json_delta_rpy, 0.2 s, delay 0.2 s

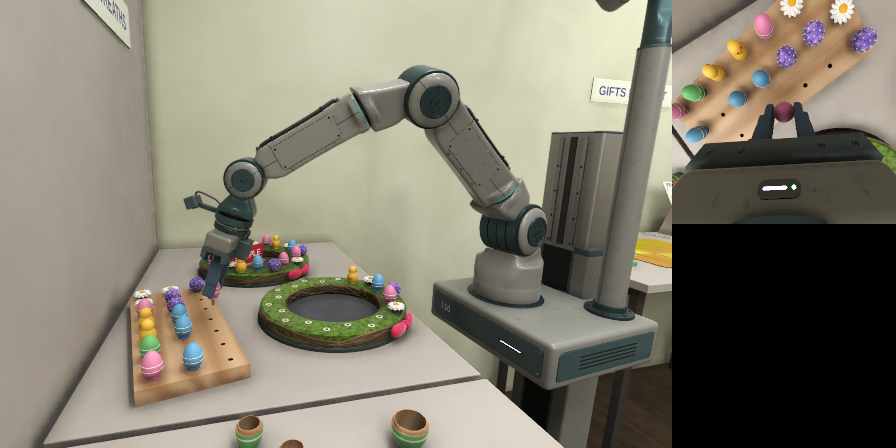R 703 -98 89, 28 -14 -95, -46 -89 0, 27. Base. Camera 753 641 358, -37 -91 -19, -93 37 3

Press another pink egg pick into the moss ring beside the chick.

{"arm": {"position": {"x": -40.4, "y": -15.4, "z": 5.9}, "grip": 0.14}}
